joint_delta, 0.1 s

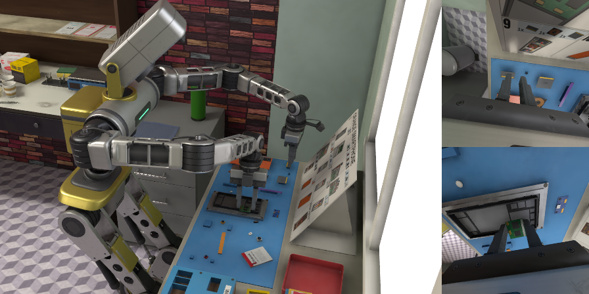R joints 95 0 -111 77 -85 86 -19, 445 -5 29, 2 -27 -96, 100 7 0, 35. L joints 85 40 -89 69 87 -87 25, 551 271 55, 0 0 -100, -8 -100 0, 17. Torso joints 351. Base. Camera 658 -1200 994, -21 82 -53, 97 26 2

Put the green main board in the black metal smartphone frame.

R505501503503503504500499 B500500500
